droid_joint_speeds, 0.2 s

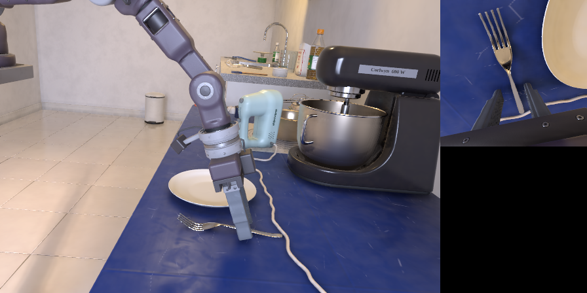R joints 22 80 13 58 -19 25 -1, 692 -203 758, 34 -4 -94, 9 100 -1, 40. Camera 620 -744 1073, 3 95 -30, 100 0 9

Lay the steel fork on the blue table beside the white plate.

[0.00, 0.02, 0.01, -0.06, -0.01, 0.04, 0.01, 0.64]
